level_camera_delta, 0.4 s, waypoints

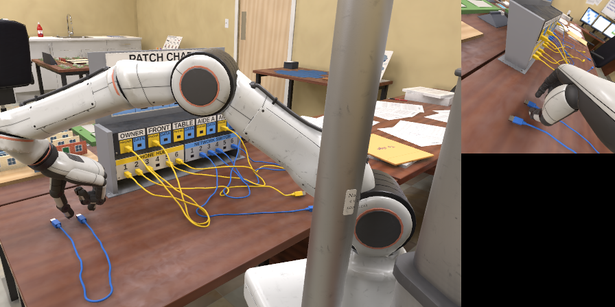R -375 464 805, -13 98 14, 73 0 68, 19, tips 21 38 176, 22 95 178, 9 62 105, -14 56 93, -30 55 85. Base. Camera 508, 1 36 93, 100 -2 0

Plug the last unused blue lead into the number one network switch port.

R505509500500502500499t500501500i500498499m500500501r500501501l501500499 B500500500
